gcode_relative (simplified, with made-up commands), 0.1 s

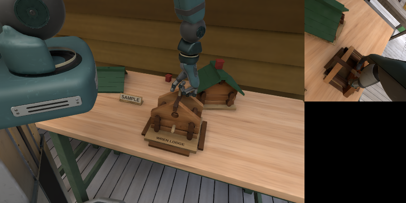R 439 106 1002, -43 42 -80, 58 -55 -60, 6, tips 15 36 125, 22 72 99, 5 40 64. Base. Camera 132 -428 1375, 30 76 -57, 93 -35 2

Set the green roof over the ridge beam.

G91 G1 X0.5 Y-0.5 Z20.4 A0.0 B0.0 C0.0 S2.1
M100 (thumb) 0.2 1.7 -0.1
